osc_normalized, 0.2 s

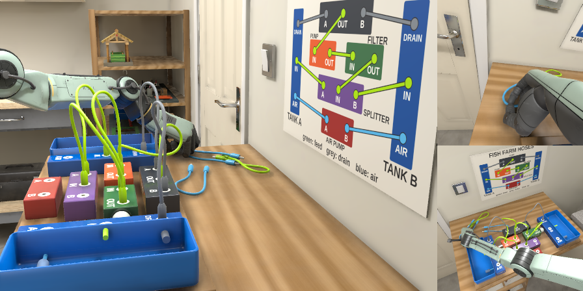R 776 477 -1, 17 40 -90, 94 -35 3, 0, tips 22 45 129, 25 63 131, 8 52 81, -13 49 73. Base. Camera 584 -833 371, 22 94 -25, 97 -22 0

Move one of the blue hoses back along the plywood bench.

[0.000, 0.000, 0.084, 0.000, 0.000, 0.000, 0.99, 0.000, 0.000, 0.000, 0.000, 0.000, 0.000, 0.000, 0.000, -0.017, 0.000, 0.004, -0.012, 0.000, 0.000, 0.000]
